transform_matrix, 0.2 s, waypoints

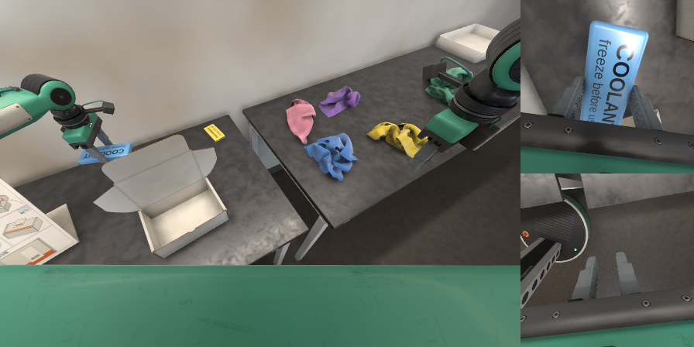R 388 -335 1173, -2 -1 -100, 50 -87 0, 24. L 550 500 1011, 0 0 -100, -98 -18 0, 58. Base. Head 0 55. Camera 127 1 1497, 57 0 -82, 0 -100 0
right matrix: 0.865 0.501 -0.016 0.388 0.501 -0.866 -0.006 -0.335 -0.017 -0.003 -1.000 1.173; gripper: 0.024
left matrix: 0.183 -0.983 -0.004 0.550 -0.983 -0.183 0.003 0.500 -0.004 0.004 -1.000 1.011; gripper: 0.058
base: 0.000 0.000 0.000
head: 0.001 0.961

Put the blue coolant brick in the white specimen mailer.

right matrix: 0.865 0.501 -0.016 0.388 0.501 -0.865 -0.006 -0.334 -0.017 -0.003 -1.000 1.173
left matrix: 0.184 -0.983 -0.004 0.551 -0.983 -0.184 0.003 0.500 -0.004 0.003 -1.000 1.013; gripper: 0.054
base: -0.003 -0.018 0.121
head: 0.019 0.951
